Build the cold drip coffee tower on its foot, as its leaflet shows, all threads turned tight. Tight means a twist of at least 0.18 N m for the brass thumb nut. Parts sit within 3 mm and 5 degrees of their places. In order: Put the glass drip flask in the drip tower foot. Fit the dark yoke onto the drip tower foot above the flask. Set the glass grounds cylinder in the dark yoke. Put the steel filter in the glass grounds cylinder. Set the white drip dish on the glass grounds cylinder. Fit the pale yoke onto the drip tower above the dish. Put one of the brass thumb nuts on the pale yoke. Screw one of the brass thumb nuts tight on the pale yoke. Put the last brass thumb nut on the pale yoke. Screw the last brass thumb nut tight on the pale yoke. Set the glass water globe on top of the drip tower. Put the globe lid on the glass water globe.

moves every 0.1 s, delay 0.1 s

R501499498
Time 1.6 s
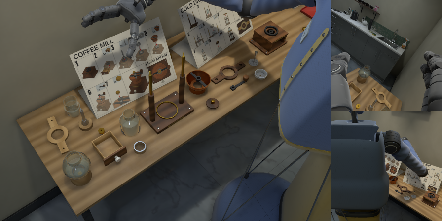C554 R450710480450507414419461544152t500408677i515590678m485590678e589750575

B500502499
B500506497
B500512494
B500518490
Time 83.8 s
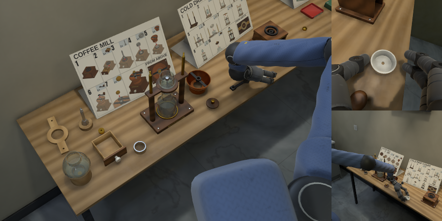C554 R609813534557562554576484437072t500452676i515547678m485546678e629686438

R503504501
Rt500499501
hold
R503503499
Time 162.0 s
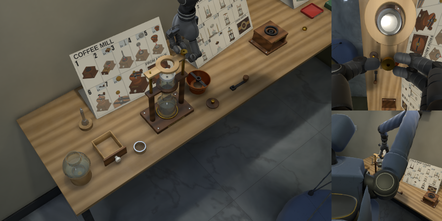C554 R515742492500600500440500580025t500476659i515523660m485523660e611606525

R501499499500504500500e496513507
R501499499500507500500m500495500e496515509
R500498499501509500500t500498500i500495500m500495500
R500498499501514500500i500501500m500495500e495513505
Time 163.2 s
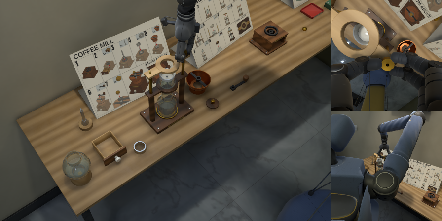C554 R514742492500600500538500593013t500480658i515516660m485515660e610618534

R500499499500552500500
R500499500500552500500i500494497
R500498500500551499500
R501499500500551499500e497516505
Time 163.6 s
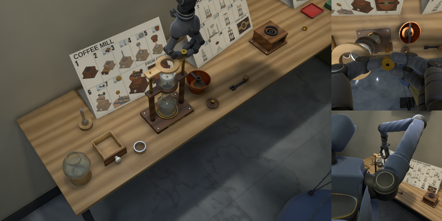C554 R514742492500600500591500541013t500480659i515516660m485515660e610625539

R501499500500552500500
R501498500500552500500
R501498500500551500500e497516505
R501499500500552500500
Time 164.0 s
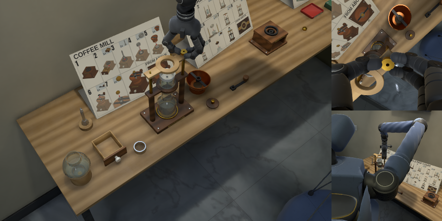C554 R514742493500600500592500460013t500480659i515516660m485515661e609633542

R502499500500551500500
R502498499500551500500e498515504
R502498499500552500500
R502499499500552500500e498511502
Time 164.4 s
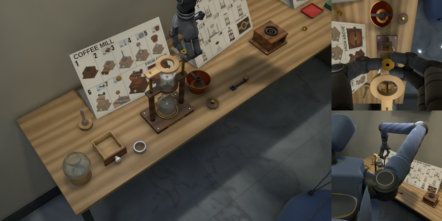C554 R514742493500600500549500413012t500480659i515516660m485515661e609637544

R502499499499552500500
R502498499499551500500
R502499499500548500500e497508500
R502498498500547499500e497503498
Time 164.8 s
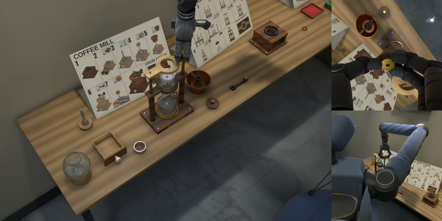C554 R514742493499600500477499403012t500481658i515516660m485515661e609642546

R502498498500546500500e498497497
R502499498500546500500e499495497
R502498498500546500500
R501498498500546500500e498508500
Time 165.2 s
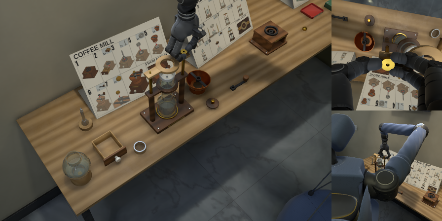C554 R515742493500600500417500445012t500481658i515516660m485515660e609640545

R501499498500545500500e499505500
R501498498500544500500e499496497
R501498498500539500500e499487494
R501499498500532500500e500481492
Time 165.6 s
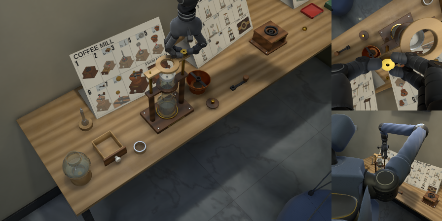C554 R515742493500600500400500498012t500481658i515516660m485515660e609640545

R501499498500526500500e500480491
R501498498500524500500e500481491
R501498498500517500500e500488494
hold
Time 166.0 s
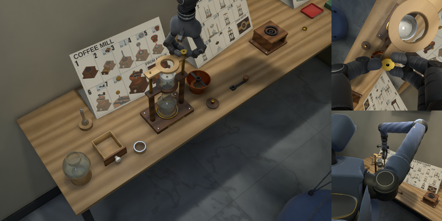C554 R515742493500600501408500540012t500481658i515516660m485515660e609631541

hold
hold
R501498499500497500500t500504498i500497498m500497498
R501498499500493500500t500501500i500499500m500499500
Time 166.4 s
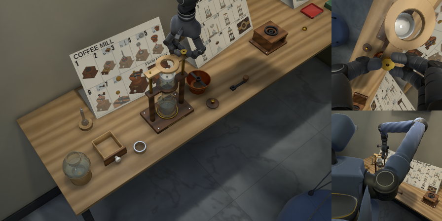C554 R515742493500600500410500545012t500481658i515516660m485515660e609630541

R501498499500489500500t500499500i500501500m500501500
R501499499500484500500t500497500i500502500m500503500
R501499499500475500500t500496500i500504500m500504500e499494495
R501499499500466501500t500495500i500505500m500507500
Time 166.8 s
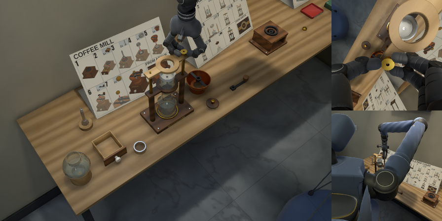C554 R515742493500600500404500527017t500478659i515518660m485517660e609628540

R501499499500457501500t500496500i500505500m500507500
R501499499500451500500i500503500m500506500e499489492
R500499499501449500500i500501500m500504500
R500499499500449500500e498486489
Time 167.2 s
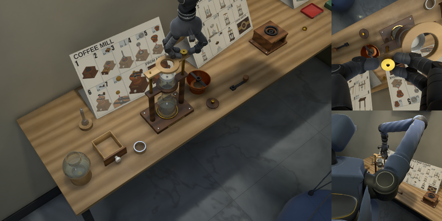C554 R515742493500600500404500473026t500474658i515523660m485523660e610624539

R500499499500448500500t500501500
R501499500500447500500m500501500e499486489
R501499499500447501500t500502500m500499500
R501498499500447500500e499485486
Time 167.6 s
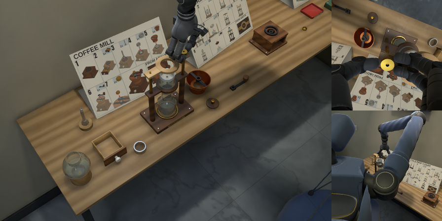C554 R515742493500600500448500415027t500475658i515523660m485525660e610617534

R500498499501447500500m500501500
R500499498501446501500t500502499i500498499m500499499
R500498497500447501500t500500501i500500501m500499500e498485484
R500498498500446500500t500499500i500501500
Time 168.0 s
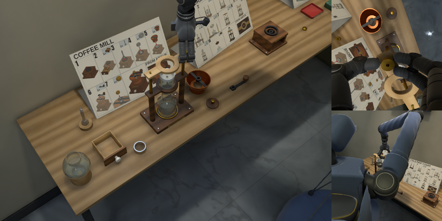C554 R514742493500600500522500402025t500476658i515523660m485524659e611610529

R500498498500446500500i500501500m500499501
R501499498500446500500e497486481
R501498499500448501500i500498499e498489484
R500498499500450501500t500500501i500495499e498497492
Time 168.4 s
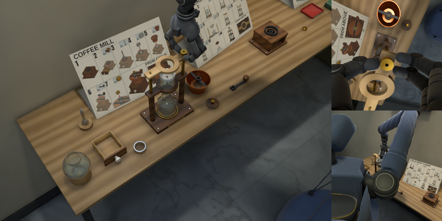C554 R514742493501600500585499447027t500475658i515527661m485523660e610603521

R500499500500450501500i500493498e497503498
R500499499500450500500i500496499e496504500
R501499498500451500500i500499499e496504500
R501499497500451500500e497504500
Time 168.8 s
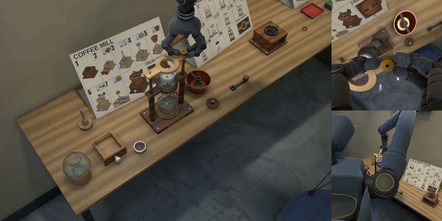C554 R514742493500600500599500516025t500476659i515523660m485523660e611601519

R501499499500451501500e497504500
R500499501500451501500e497504500
R499499503501450501500i500494498e497504500
R500499499500451500500m500501500e496505499
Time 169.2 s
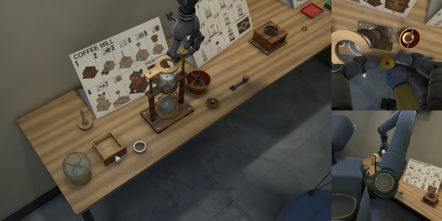C554 R515742492500600500564500577026t500476659i515527661m485522660e611600519

R501499496500451500500i500492497e497504499
R502498497500451500500i500499500e497504500
R502498498501453500500e497508505
R501498498500459500500e497514512
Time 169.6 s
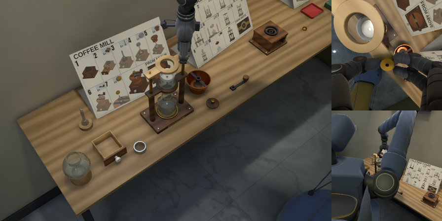C554 R515742493500600500498500600025t500476658i515522660m485524660e611600519

R500499498500465500500e497518515
R498499497500469501500i500499500m500498500e497519515
R497498496500478501500m500498500e496515509
Re496509503
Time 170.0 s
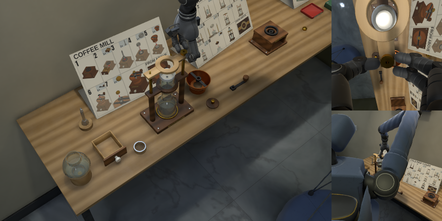C554 R516743494500600500448500586025t500476659i515524660m485522660e611605525

R496498494500497500500i500498499m500501500
hold
Rt500501500m500499500
R496497494500500500500t500505499i500499499m500496500
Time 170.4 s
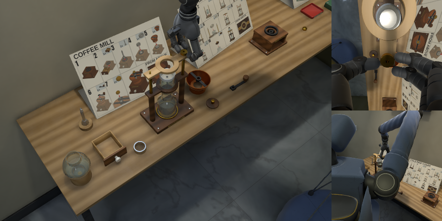C554 R516743494500600500441500581024t500476659i515524661m485521660e611607526

R496497493500502500500t500505500e496509504
R496498493500505501500t500501500m500495500e496514508
R495498494500508501500t500499499e497515509
R496498494500511500500m500494499e496514506
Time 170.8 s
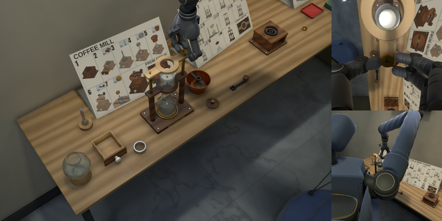C554 R516742494500600500445500583023t500477660i515524660m485521661e611609528

R496499493500515500500m500493499e496512505
R496499493499523501500e497507502
R496499494499533501500e497509504
R497499495500543500500m500495498
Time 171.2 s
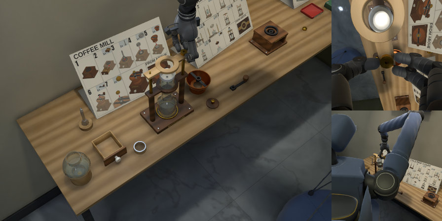C554 R515742493501600500464500593025t500475659i515523660m485522662e610612530

R497499497500550500500t500505498i500498500m500494496
R497499498500553501500t500509496i500496498m500491494
R497498501500555501500t500512495i500495498m500489494
R500499501500488500500m500490495e499498497
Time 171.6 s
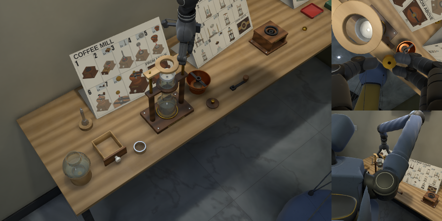C554 R516742491501600500537500593028t500472661i515524660m485521661e610620535

hold
Rm500498499
hold
hold
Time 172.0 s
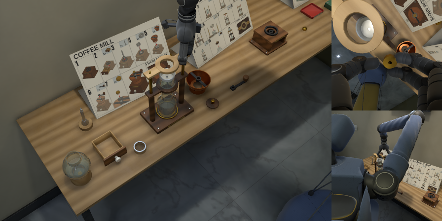C554 R516742491501600500517500598021t500475660i515524659m485513657e610616533

R499497503t500506497i500496499e498506502
R498496504t500501499i500499500e497510504
R496496505t500499500i500501500m500501500e498512506
R495496505500501501500t500500499i500502500m500502500e498512506
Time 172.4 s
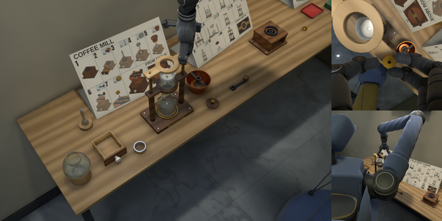C554 R516742492501600500517500599022t500473661i515523660m485513657e610618534

Ri500501500
Ri500498500m500501500
hold
R497498501501503501500t500507497
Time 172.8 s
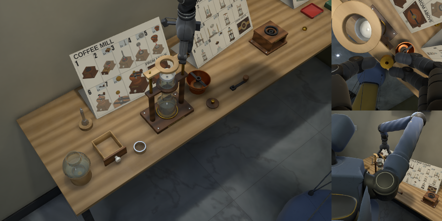C554 R515742493501600500516500599029t500468662i515524660m485515658e610620536

Rt500508497
Rt500508496
Rt500509496
Rt500510495
hold
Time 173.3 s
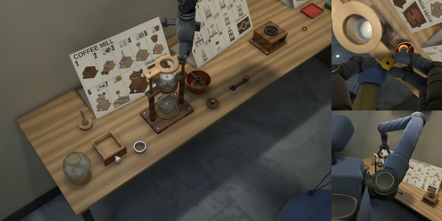C554 R515742492500600500517500599027t500469662i515522660m485515658e610620535

Rt500511495
Rt500512495
R497497503500500501500t500512494
R497497503500495501500t500513494
R498497503500489500500
R499497503500479500500t500513493
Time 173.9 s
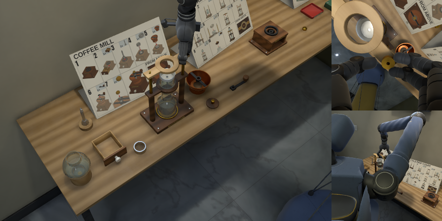C554 R515742492500600500512500599026t500470661i515522660m485515658e610620535

R499496503501472501500t500513493
R500496503501471501500m500499500
R501497500500472500500t500504498
R501497500500473500500t500503499
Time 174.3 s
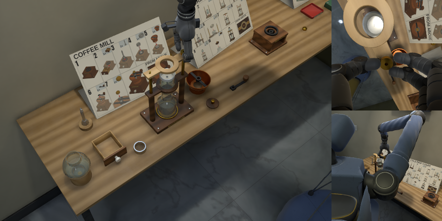C554 R514742493500600500476500597019t500477658i515522660m485515658e610616534

R501496500500477500500
R501497500500486500500t500502500
Rt500502500m500499499
Rt500501500
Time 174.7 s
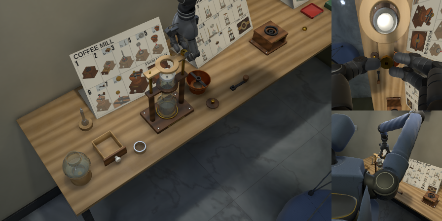C554 R515741493500600500446500584019t500477659i515522660m485515658e611613531

hold
Rt500503499i500496501m500503503
R501499499500502500500t500502499
R501499498500504500500i500495500
